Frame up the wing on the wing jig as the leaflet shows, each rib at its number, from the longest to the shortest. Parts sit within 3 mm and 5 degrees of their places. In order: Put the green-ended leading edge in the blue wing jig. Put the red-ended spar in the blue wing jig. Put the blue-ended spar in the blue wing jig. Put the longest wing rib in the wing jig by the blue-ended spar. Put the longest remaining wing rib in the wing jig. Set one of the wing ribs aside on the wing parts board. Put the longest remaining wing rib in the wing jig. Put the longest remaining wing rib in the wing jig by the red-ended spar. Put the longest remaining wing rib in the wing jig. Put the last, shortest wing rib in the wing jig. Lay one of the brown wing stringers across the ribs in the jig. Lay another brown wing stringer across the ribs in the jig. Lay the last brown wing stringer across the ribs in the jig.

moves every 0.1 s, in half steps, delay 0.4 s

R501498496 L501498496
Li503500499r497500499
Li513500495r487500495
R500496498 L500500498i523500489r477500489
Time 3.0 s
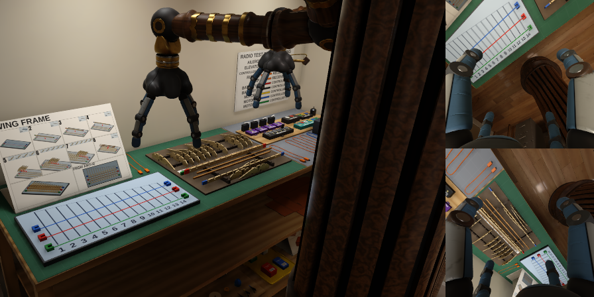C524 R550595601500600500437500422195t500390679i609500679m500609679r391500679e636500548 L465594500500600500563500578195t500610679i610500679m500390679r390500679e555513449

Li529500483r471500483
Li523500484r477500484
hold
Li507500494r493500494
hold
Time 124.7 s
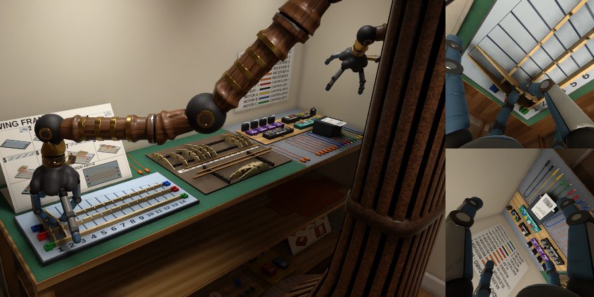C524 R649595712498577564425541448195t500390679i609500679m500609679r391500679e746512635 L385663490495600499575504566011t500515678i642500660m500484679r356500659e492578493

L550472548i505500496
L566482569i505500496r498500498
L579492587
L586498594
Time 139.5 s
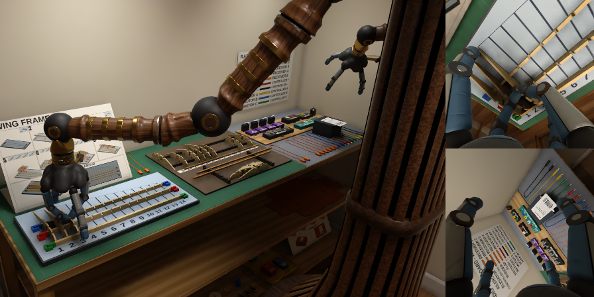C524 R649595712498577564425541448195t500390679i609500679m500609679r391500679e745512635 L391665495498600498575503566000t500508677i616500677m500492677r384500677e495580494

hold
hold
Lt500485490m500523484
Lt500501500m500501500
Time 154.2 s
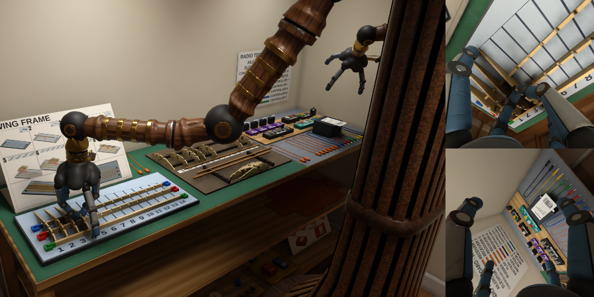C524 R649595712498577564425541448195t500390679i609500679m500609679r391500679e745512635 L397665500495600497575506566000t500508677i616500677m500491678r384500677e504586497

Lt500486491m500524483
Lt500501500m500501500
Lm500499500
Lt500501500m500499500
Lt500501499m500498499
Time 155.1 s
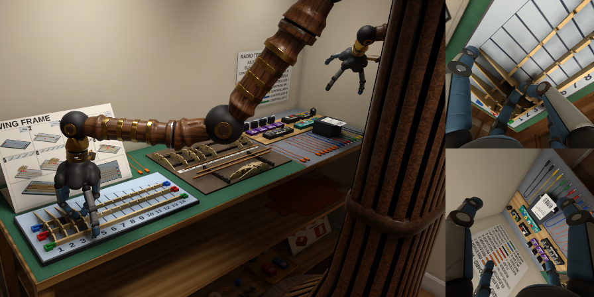C524 R649595712498577564425541448195t500390679i609500679m500609679r391500679e745512635 L397665500495600497575506566002t500511678i616500677m500489679r384500677e504586497

L500494500t500502501i521500488r479500489
L502488498t500502501i520500488r480500488
L502482498t500502501i517500488r485500489e498500492
L502478498i511500492r494500495
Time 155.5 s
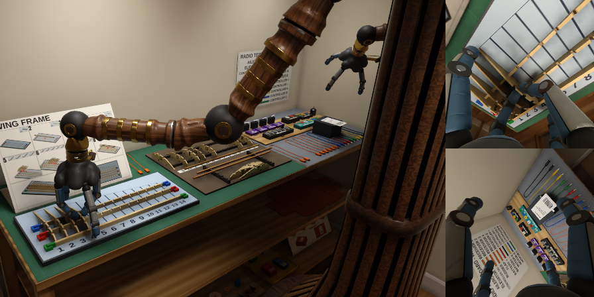C524 R649595712498577564425541448195t500390679i609500679m500609679r391500679e745512635 L397665500495600497575506566006t500512677i618500676m500487678r382500676e504586497

L502474498i508500494m500499500r494500495
L512468508i504500497
L529464520r494500495
L553470537
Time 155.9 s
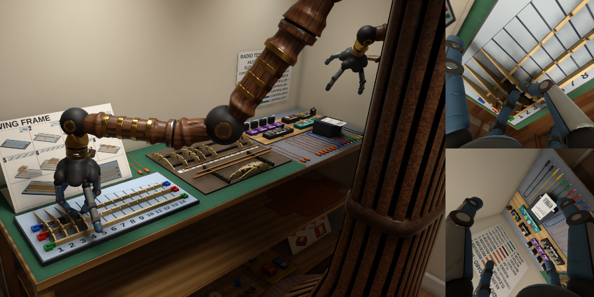C524 R649595712498577564425541448195t500390679i609500679m500609679r391500679e745512635 L397661500495600497575506566009t500515679i642500661m500486679r364500666e504587496

L578482555500504498500
L596494565500512498500r495500496
L604500573500524498500r495500496
L607502575499534496500r495500496
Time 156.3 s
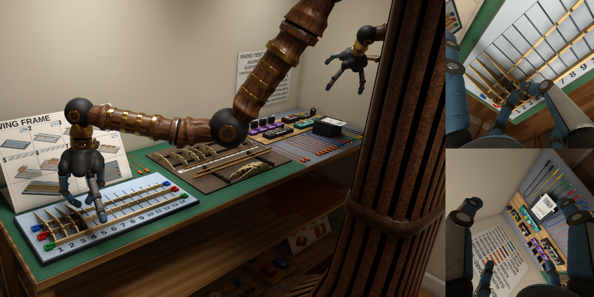C524 R649595712498577564425541448195t500390679i609500679m500609679r391500679e745512635 L403654505495600497575506566010t500515679i646500658m500485679r361500664e510590497

L607502575499542496500r497500497
L607502575499546496500
L607502575499550496500
L607502575501552494500
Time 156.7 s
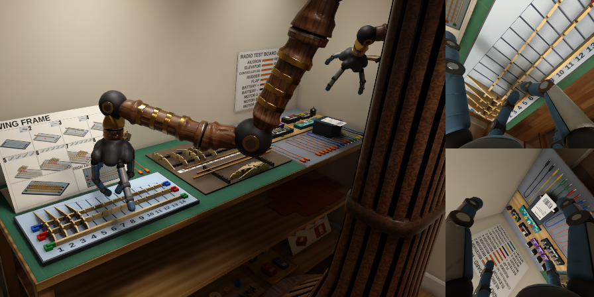C524 R649595712498577564425541448195t500390679i609500679m500609679r391500679e745512635 L425653520495600497585506553010t500515679i646500658m500485679r356500660e529597500

L604502573501554494500
L602502572499554496500
L602502572499554496500
L601502570501554496500
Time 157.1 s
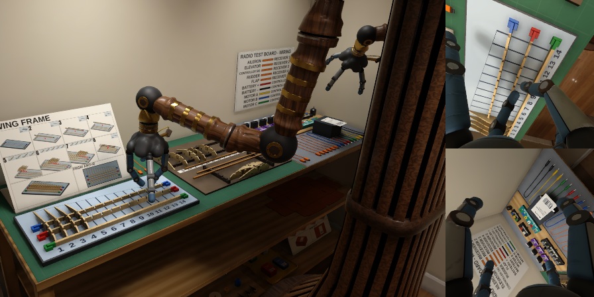C524 R649595712498577564425541448195t500390679i609500679m500609679r391500679e745512635 L449653537496600498598504518010t500515679i646500658m500485679r354500658e547601502

L602500572501554496500
L604500573501552496500
L604500573501548496500
L604500573502546498500e534498499
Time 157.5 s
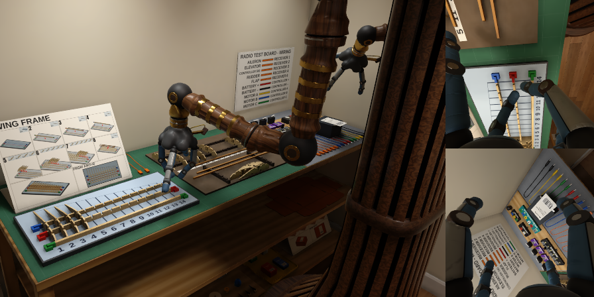C524 R649595712498577564425541448195t500390679i609500679m500609679r391500679e745512635 L471654554497600499597502477010t500515679i646500658m500485679r354500658e560602501

L604500573502542498500
L604500571502534498500
L604500573502526498500
L597504567502516498500
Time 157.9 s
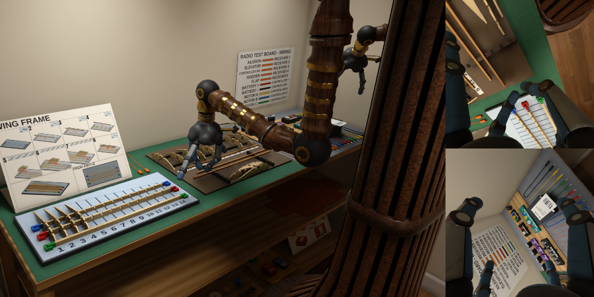C524 R649595712498577564425541448195t500390679i609500679m500609679r391500679e745512635 L494653571498600499581501442010t500515679i646500658m500485679r354500658e569602500

L584508557
L560518542
L534528523
L514530509
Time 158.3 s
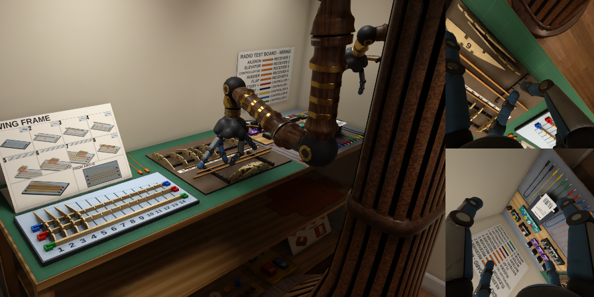C524 R649595712498577564425541448195t500390679i609500679m500609679r391500679e745512635 L517654587499600499568500426010t500515679i646500658m500485679r354500658e571602499

L504520501
L500510498502502500500
hold
hold
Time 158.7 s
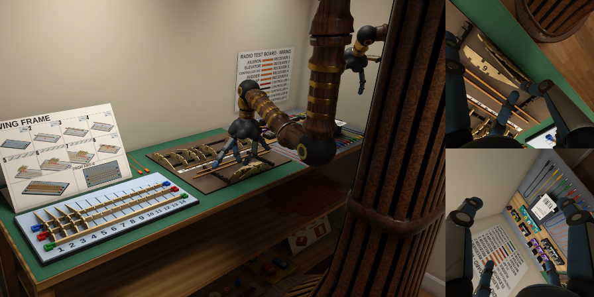C524 R649595712498577564425541448195t500390679i609500679m500609679r391500679e745512635 L526659593499600499567500426010t500515679i646500658m500485679r354500658e570602500

hold
hold
hold
L499498496
hold
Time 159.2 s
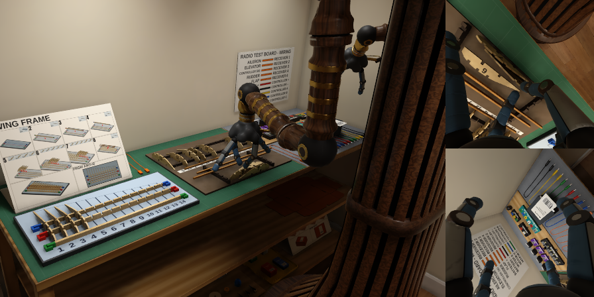C524 R649595712498577564425541448195t500390679i609500679m500609679r391500679e745512635 L526661594500600500567500426010t500515679i646500658m500485679r354500658e570602500

L499500496
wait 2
L500508498
L502518500
L502522500
L500518498
L500514498
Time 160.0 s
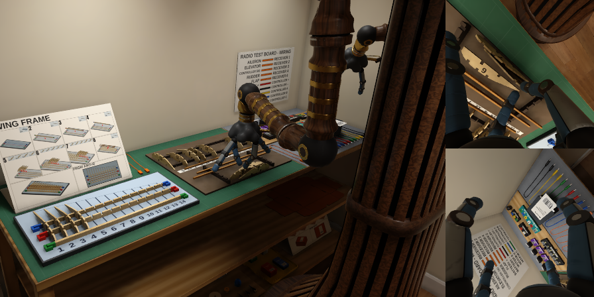C524 R649595712498577564425541448195t500390679i609500679m500609679r391500679e745512635 L526662593500600500567500426010t500515679i646500658m500485679r354500658e571602500

L500510498
hold
hold
hold
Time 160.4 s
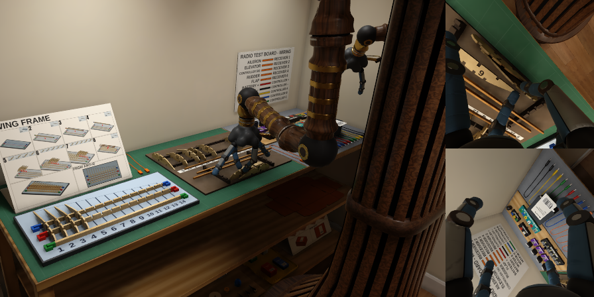C524 R649595712498577564425541448195t500390679i609500679m500609679r391500679e745512635 L526666594500600500567500426010t500515679i646500658m500485679r354500658e571602500

Lt500495500m500505500
hold
Lt500495500m500505500
Lt500495500m500506500
Lt500494496m500508495r501500501
Lt500483488i497500503m500526482r506500505
